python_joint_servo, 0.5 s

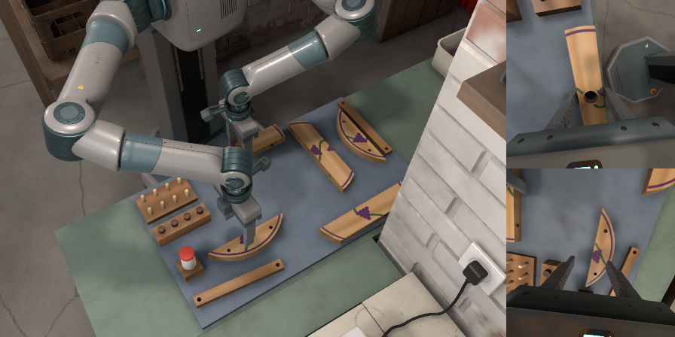R joints 99 50 -108 98 -86 78 -37, 617 -332 855, -1 0 -100, 99 -11 -1, 78. L joints 94 -7 -107 105 -90 72 12, 406 -153 807, 0 1 -100, -99 17 0, 68. Torso joints 635. Base. Camera 1108 -698 1966, -44 37 -81, 65 76 -1
right.servo_j([1.721, 0.877, -1.885, 1.719, -1.498, 1.366, -0.647])
right.gripper.move(0.078)
left.servo_j([1.649, -0.124, -1.870, 1.840, -1.578, 1.258, 0.216])
left.gripper.move(0.068)
torso.move(0.635)
base.move(0.000, 0.000, 0.000)

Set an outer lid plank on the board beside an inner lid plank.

right.servo_j([1.687, 0.802, -1.873, 1.612, -1.499, 1.345, -0.622])
right.gripper.move(0.072)
